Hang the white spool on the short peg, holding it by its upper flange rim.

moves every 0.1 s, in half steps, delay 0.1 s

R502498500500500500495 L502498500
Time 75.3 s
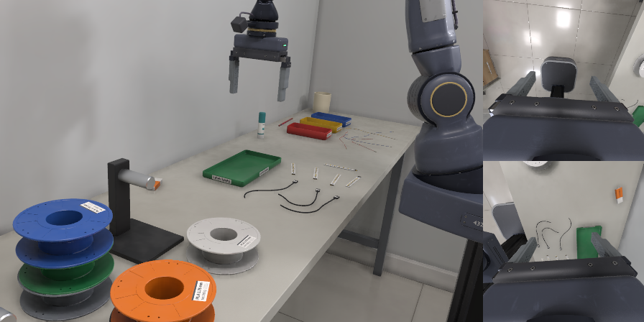C519 R511543502500600500413500549110e583453498 L597535378500600500413500549110e670459404

R506504488502500504500
R511512468504498510485
R520522447508498514500
R522534427509498520473
R525540415511498524500
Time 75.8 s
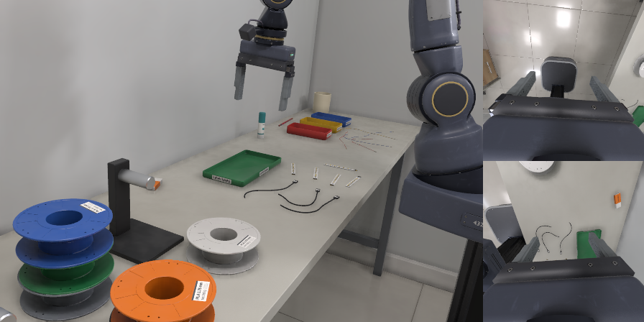C519 R513547493492600504413491548092e587452498 L597535378500600500413500549110e669459404

R525540415511496526486
R525544413511496526500 L504500502
R525544415511498526487
R525546415513498526500
R523546415513496528484
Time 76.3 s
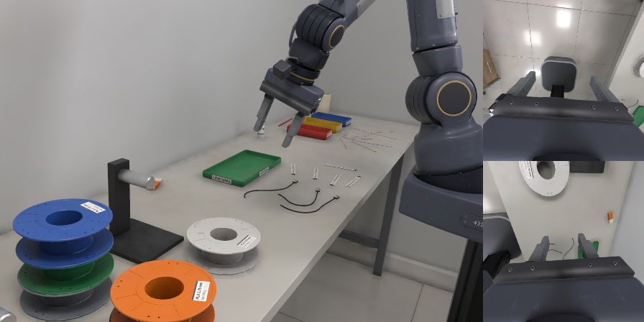C519 R519559469468594515416465542058e586452498 L598535378500600500413500549110e669459404

R519546419513496530500
R517548418513498532492
R515550418513498532500
R513554418513496534500
R508554430513496534500
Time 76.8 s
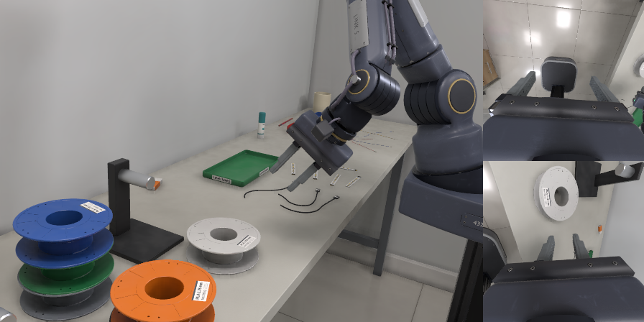C519 R524573447444579525429438533036e556465486 L597535378500600500413500549110e670459404

R508558434515496534500e428608360
R504560446515496534500e452610366
R497564458515496532500 L502498502
R493560472511496528500
R490552488507496520500
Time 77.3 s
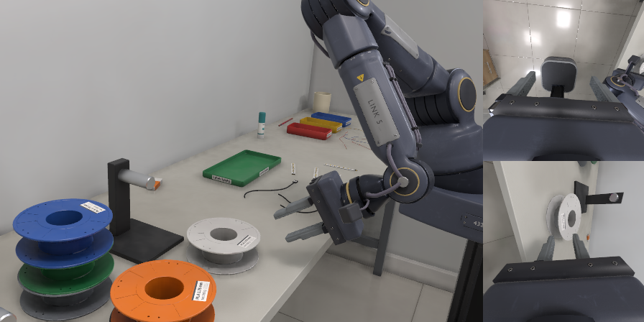C519 R524589431422553532451415520036e540492451 L597535378500600500413500549110e670459404

R492532500506498510500
R496514502
hold
hold
hold
hold
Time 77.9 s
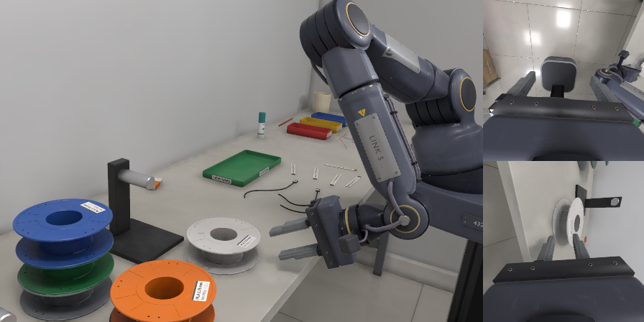C519 R522595431418547532456412517036e539503442 L597535378500600500413500549110e670459404

R504498502
R504496502
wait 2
R500500502
R486504508
R468508513498500500494
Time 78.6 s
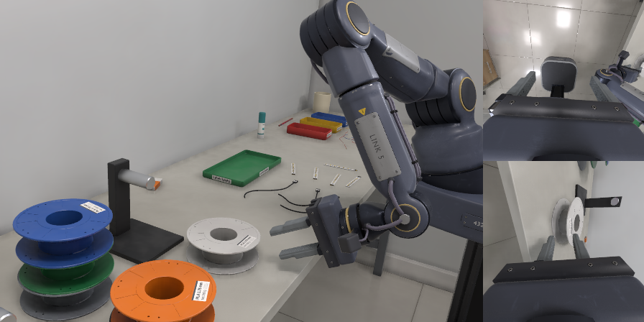C519 R522595431418547532456412517036e539503442 L597535378500600500413500549110e670459404

R459510517
R459508519500500500490e483504525
R461506517
R470504513
R484502507
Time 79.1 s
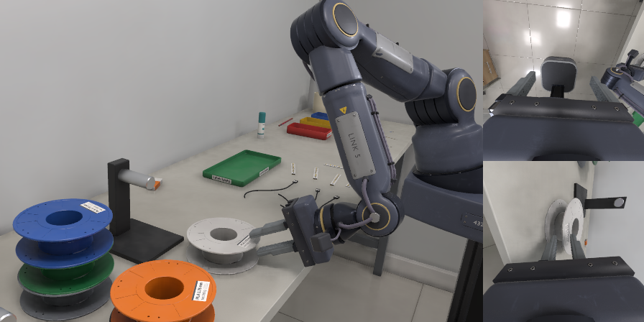C519 R512598435418547532456412517026e536503448 L597535378500600500413500549110e670458404

hold
hold
R502498500500500500474
hold
hold
hold
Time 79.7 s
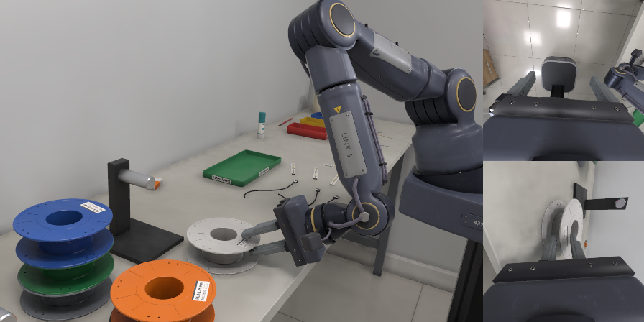C519 R509599436418547532456412517019e535503449 L597535378500600500413500549110e670458404

hold
hold
R504500500498500498500
hold
R504502500
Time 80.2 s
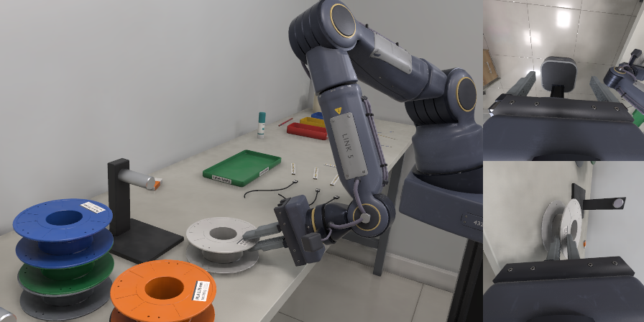C519 R509598436417546533458411517012e535503448 L597535378500600500413500549110e670458404

hold
hold
R492484506
R480464509
R470450515494500492500
R467446517490500486500
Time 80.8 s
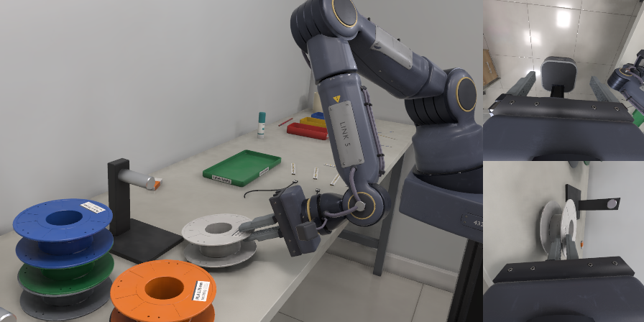C519 R506593437417546532457411517008e536499451 L597535378500600500413500549110e670458404

R466446515485500478500
R464446511479500471500
R464448507475500467500
R464452503475498465500
R462452501475498467500
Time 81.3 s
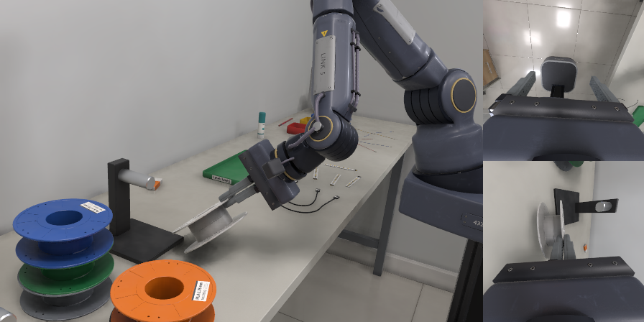C519 R496579440430568523439427531003e542479472 L597535378500600500413500549110e669458404

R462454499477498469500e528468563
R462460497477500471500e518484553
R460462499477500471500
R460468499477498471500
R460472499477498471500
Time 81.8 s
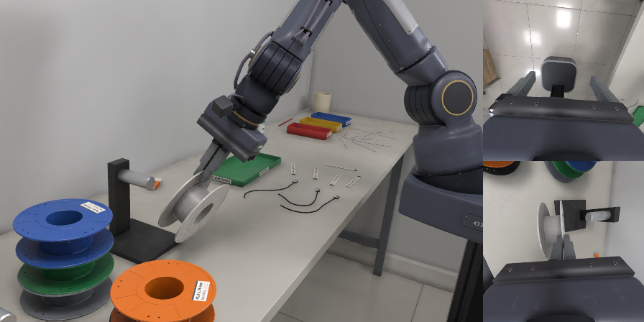C519 R485569440453588505421456543003e549471488 L597535378500600500413500549110e670459404

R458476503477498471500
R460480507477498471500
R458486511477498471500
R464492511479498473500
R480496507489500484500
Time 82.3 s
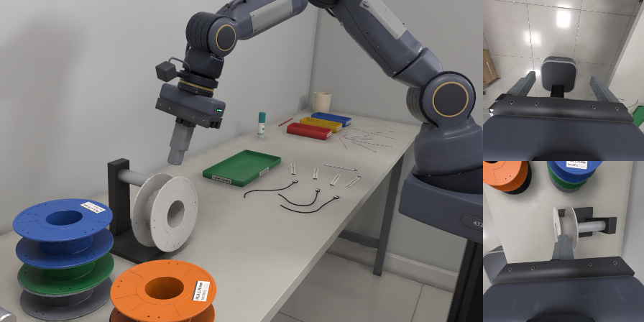C519 R473564441479597485413489548000e543479497 L597535378500600500413500549110e670459404

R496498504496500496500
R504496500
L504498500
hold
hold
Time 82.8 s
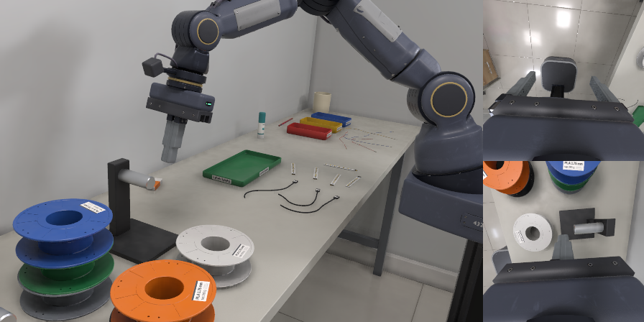C519 R471563442483597481413494548000e540482499 L597535378500600500413500549110e670459404

hold
hold
R520502491504500506510
R541508479510502512500
R563512466515504518500
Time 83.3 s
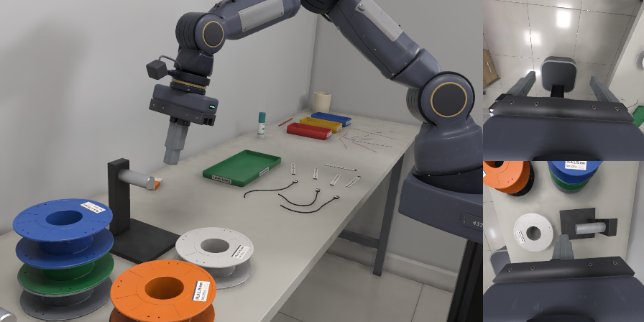C519 R474564440481597483413491548000e541481498 L597535378500600500413500549110e670459404

R577518460519504523517
R581522459523504525500
R579524458523506525508e514482440
R575524460523506527500e504496438
R575526462523506527508e496508428
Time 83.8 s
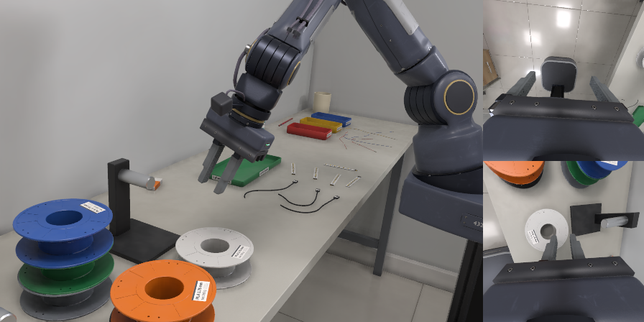C519 R493570429460592503420463547025e548472486 L597535378500600500413500549110e670459404

R569526464523506527500e491518420
R563530466523506529503
R559532468525506529500
R553532474523506527500
R545536477523504527500
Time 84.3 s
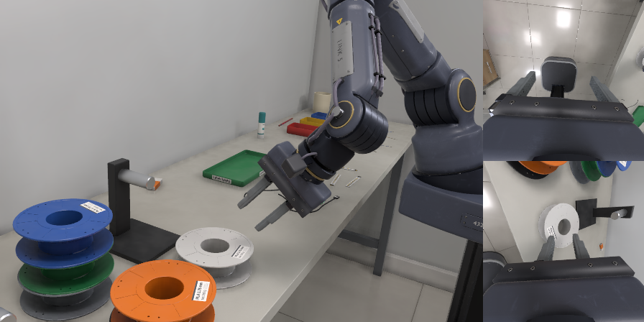C519 R510579420439575524435435539036e546477463 L597535378500600500413500549110e670459404

R539540481523504527500
R530548487523504527500
R520554493521504527500
R506550500517504521500e502574436
R498542506512504512500
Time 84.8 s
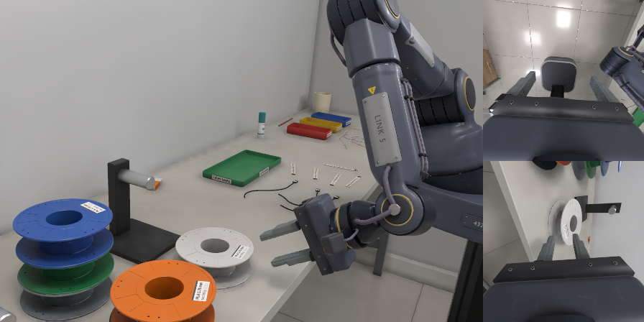C519 R518592416424551540455414526036e548494436 L597535378500600500413500549110e670459404

R496524506
R500506502502500502500
hold
hold
R486504510
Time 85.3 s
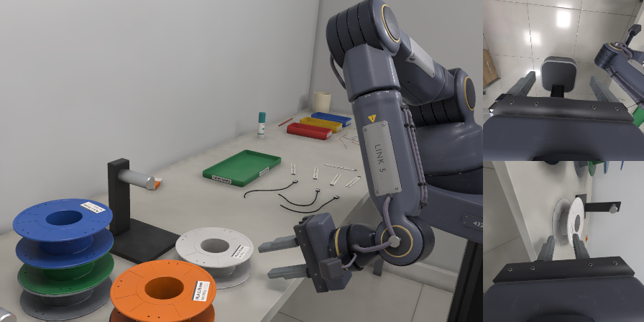C519 R517596417423546543459411522036e548503431 L597535378500600500413500549110e670459404

R469508519498500498494
R461508525
R461508523498500500490
R467506519
R471504517
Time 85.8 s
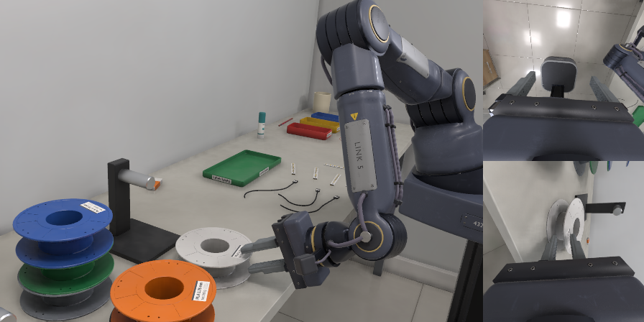C519 R508598421423548543459412524026e545503435 L597535378500600500413500549110e670459404

R484502511
hold
hold
R502498500500500500474
hold
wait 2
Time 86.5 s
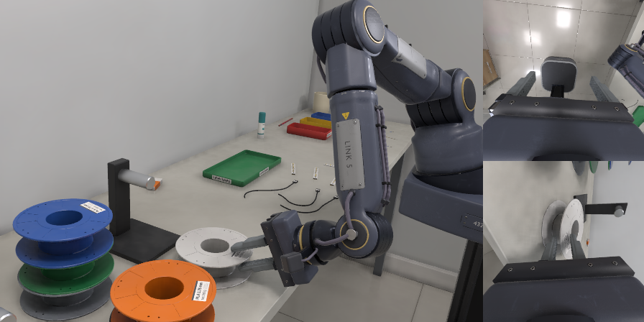C519 R505599423423548543459412524025e543503436 L597535378500600500413500549110e670459404

hold
hold
hold
hold
R492484508
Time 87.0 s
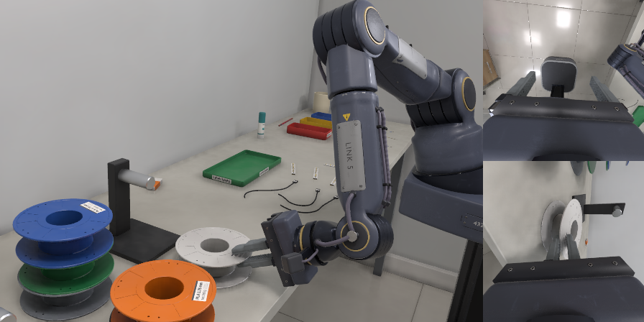C519 R505599423422546543460411523013e543503436 L597535378500600500413500549110e670459404

R482464513
R471450519494498492500e490450552
R467446523490498488500
R465442523483498479500
R467444523477496471500
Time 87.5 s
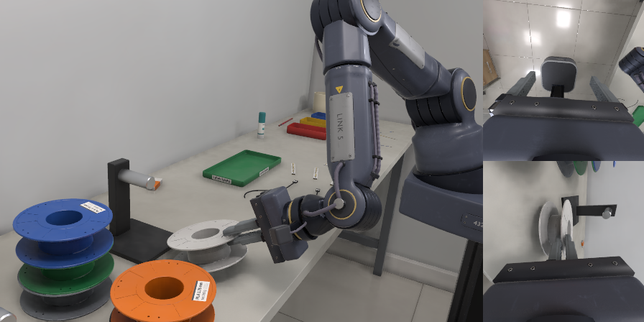C519 R499589426423550541457413525006e543494445 L597535378500600500413500549110e670458404

R469448521473494469500
R471456519473494467500
R469452517475496469500
R469456517475496471500
R467458519475496473500
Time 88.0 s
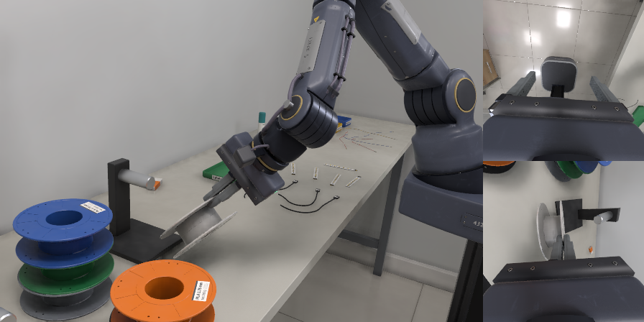C519 R490576432439576524435435539002e545476470 L597535378500600500413500549110e670459404

R465464519475494473500
R465468517475494473500
R463470519475494473500
R465476519477494473500
R463480521477496473500e474530547
